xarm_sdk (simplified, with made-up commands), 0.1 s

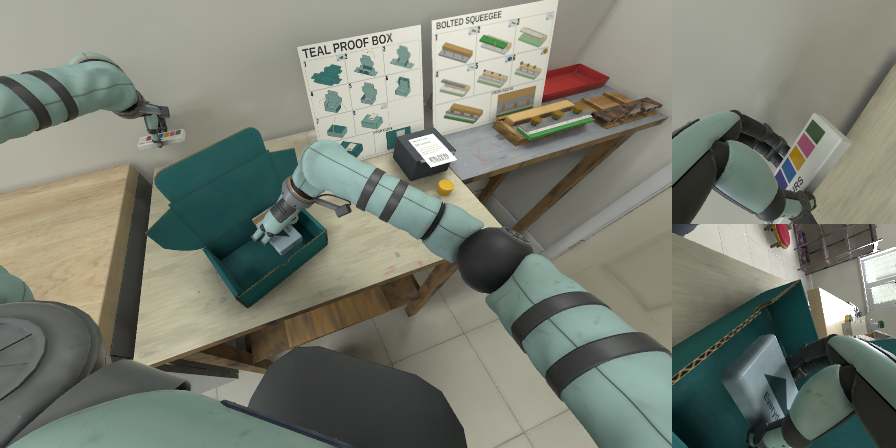R 380 235 61, 22 34 -91, -84 54 0, 53, tips 13 6 104, 18 71 105, 3 71 105. L 542 614 125, -10 18 -98, -88 -47 0, 35, tips 13 -14 105, 18 -62 105, 3 -62 106. Base. Head 15 48. Camera 141 24 503, 54 17 -83, 26 -97 -3
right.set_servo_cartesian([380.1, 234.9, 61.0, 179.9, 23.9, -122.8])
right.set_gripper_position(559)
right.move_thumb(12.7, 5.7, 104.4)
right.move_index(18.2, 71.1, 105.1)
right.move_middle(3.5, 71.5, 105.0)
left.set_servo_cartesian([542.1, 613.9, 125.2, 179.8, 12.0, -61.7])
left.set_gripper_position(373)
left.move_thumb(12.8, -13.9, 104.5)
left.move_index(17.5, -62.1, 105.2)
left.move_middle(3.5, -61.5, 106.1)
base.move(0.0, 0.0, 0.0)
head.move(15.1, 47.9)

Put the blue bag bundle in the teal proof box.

right.set_servo_cartesian([380.8, 234.1, 37.8, 180.0, 24.1, -123.1])
right.set_gripper_position(406)
right.move_thumb(13.8, 21.9, 103.3)
right.move_index(17.9, 61.1, 104.4)
right.move_middle(3.5, 65.1, 104.1)
left.set_servo_cartesian([542.0, 613.7, 125.2, 179.8, 12.0, -61.7])
left.set_gripper_position(213)
left.move_thumb(12.3, -25.7, 102.4)
left.move_index(17.4, -57.4, 104.4)
left.move_middle(3.7, -53.4, 104.0)
base.move(0.0, 0.1, 0.0)
